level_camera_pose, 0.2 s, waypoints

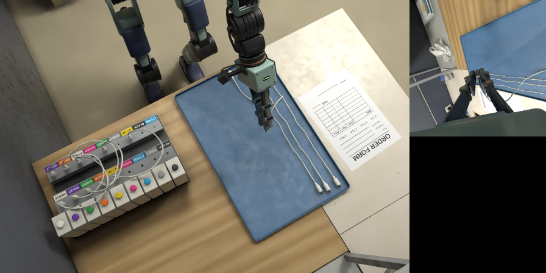R 168 948 306, 26 78 -57, -43 62 65, 12. Base. Camera 1160, 0 96 26, 100 0 0
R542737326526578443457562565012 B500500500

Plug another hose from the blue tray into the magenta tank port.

R537736329525580446470560575000
